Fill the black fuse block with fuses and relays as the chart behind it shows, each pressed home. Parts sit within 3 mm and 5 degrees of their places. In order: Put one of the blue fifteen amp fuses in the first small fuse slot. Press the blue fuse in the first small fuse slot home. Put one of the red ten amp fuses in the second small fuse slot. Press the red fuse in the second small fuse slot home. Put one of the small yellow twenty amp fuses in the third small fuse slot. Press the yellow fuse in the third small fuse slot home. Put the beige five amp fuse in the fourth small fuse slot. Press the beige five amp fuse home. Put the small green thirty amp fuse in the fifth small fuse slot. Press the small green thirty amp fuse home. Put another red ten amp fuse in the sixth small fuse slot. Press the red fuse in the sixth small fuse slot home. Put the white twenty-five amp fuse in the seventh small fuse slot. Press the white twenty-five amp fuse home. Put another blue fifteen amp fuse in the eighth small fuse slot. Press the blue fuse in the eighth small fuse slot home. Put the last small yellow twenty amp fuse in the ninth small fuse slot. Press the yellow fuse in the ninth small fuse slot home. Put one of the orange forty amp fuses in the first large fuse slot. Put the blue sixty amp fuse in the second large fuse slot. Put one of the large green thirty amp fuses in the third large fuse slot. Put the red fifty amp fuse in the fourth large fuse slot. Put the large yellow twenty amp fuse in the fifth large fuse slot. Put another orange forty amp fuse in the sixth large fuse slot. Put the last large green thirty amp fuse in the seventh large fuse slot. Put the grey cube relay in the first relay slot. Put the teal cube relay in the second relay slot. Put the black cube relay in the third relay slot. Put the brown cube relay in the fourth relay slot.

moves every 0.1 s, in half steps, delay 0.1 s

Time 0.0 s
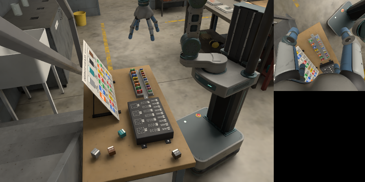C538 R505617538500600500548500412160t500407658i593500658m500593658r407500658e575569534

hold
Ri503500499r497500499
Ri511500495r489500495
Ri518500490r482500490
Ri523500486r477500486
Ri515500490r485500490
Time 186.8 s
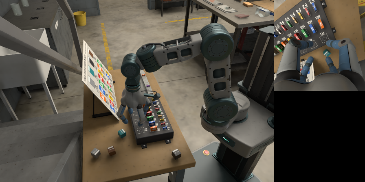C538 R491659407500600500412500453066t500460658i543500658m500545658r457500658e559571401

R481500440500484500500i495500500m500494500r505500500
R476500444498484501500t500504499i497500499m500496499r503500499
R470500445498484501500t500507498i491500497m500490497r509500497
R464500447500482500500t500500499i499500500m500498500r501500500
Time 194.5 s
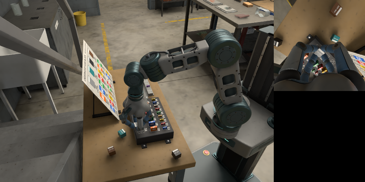C538 R495662399499600503477497597021t500480656i520500656m500520657r480500656e563573393

R504510502
hold
hold
hold
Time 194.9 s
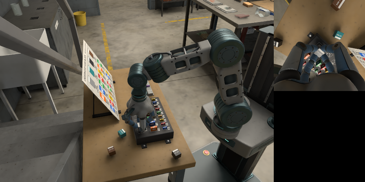C538 R497664400500600503480497598021t500480656i520500656m500520657r480500656e564573393

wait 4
R500502500
R500508500
R500514500
R500518500
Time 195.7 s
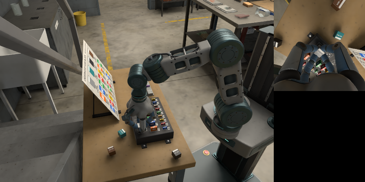C538 R497665400500600503480497598021t500480656i520500656m500520657r480500656e564573393

R500518500
R500522500
R500524500t500520489m500466476r531500480
R500522500
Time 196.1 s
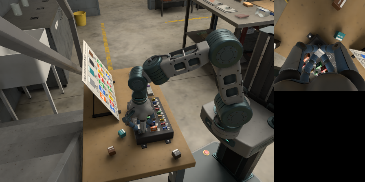C538 R497667400499600503480497598021t500480656i520500656m500520657r480500656e563573393

Rt500521488m500467478r532500479
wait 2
R500508500t500511495i483500491m500482491r517500491
R500504500t500500501i499500500m500500499r499500500
R500500500t500498500i502500500m500502500r498500500
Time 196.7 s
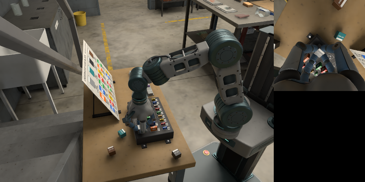C538 R497668400499600503480497598022t500480656i520500656m500521657r479500656e563573393

R500496500t500496500i504500500m500504500r496500500
R500480500t500489500i511500500m500511500r490500500
R496464501500498500500t500487500i513500500m500512500r488500500
R472464502500490500500t500491501i509500501m500509501r491500501
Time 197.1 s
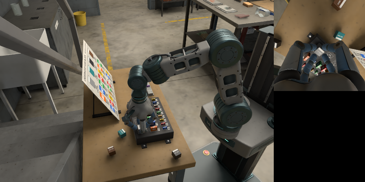C538 R497665400500600503480497598037t500472657i527500657m500528657r473500656e563573393

R446474505497480499500
R421490508496464498500e431522512
R412504509496450498500
R428522505497454499500
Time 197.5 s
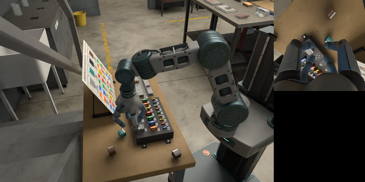C538 R484660401500600502460499592049t500466657i534500657m500535658r466500657e556575395

R450532505497470499500
R475526502498484501500
R490518499
R497510499
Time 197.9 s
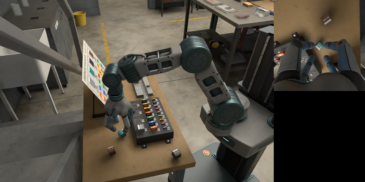C538 R474666402501600500442500582050t500466657i534500657m500535658r466500657e543580398

hold
hold
hold
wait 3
R502516499t500505500i495500500m500494500r504500500
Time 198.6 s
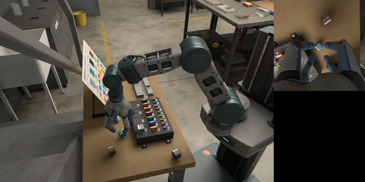C538 R474666402500600500443500582050t500466657i534500657m500535658r466500657e543580398

R503532501
R501536502500502500500r504500500
R500530500t500505498i492500497m500492497r508500498
R500526500t500501500i499500500m500499499r501500500
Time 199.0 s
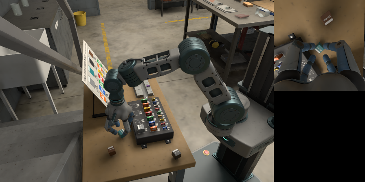C538 R475672402500600500443500582040t500470657i530500657m500529658r469500657e542581398

R500522500m500501500
R500512500r498500501
R500504500
hold
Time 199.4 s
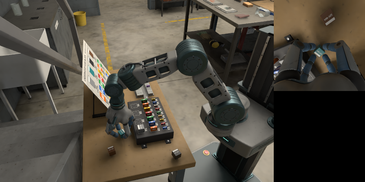C538 R475676402500600500443500582038t500471657i528500657m500528657r471500657e541582398

hold
Rt500506500i495500500m500494500r506500500
Rt500512500i488500500m500488500r512500500
Rt500509500i491500500m500491500r509500500
Rt500506497i490500496m500490496r510500496
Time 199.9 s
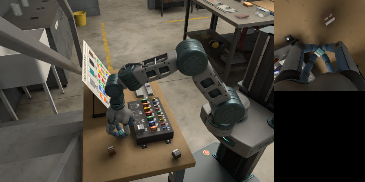C538 R475676402500600500443500582025t500478658i522500658m500523658r477500658e541582398

Rt500513492i479500488m500478487r521500488
Rt500521487i468500479m500467478r532500479
Rt500521488i468500479r532500479
Rt500521488i468500479m500467478r532500479
hold
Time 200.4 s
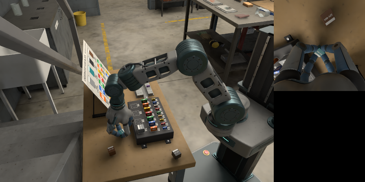C538 R475676402500600500443500582021t500480656i520500657m500521657r480500657e541582398

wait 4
R500482500
R501464502500496500500
R501454502500480500500
R503456501500460500500
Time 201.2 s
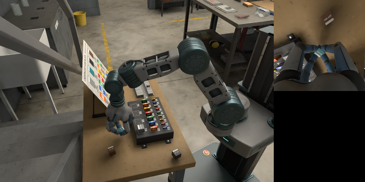C538 R475673402500600500442500582021t500480656i520500657m500521657r480500657e542581398

R503464501500444500500
R505474504500436500500
R505478504498432501500
R505478504499432503500
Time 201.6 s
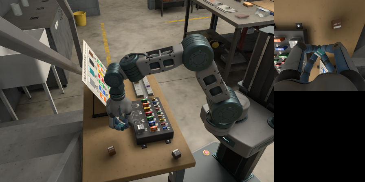C538 R476665402499600500416499555021t500480656i520500657m500521657r480500657e545578399

R509478506501432502500
R509478506500432500500
R512480507500432500500
R514484510500432500500
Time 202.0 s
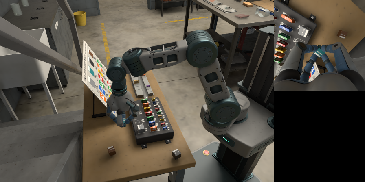C538 R477659403498600499400498500021t500480656i520500657m500521657r480500657e548576400

R516486509500432500500
R517488510500432500500e517496500
R518490512501432502500
R519492511501432502500
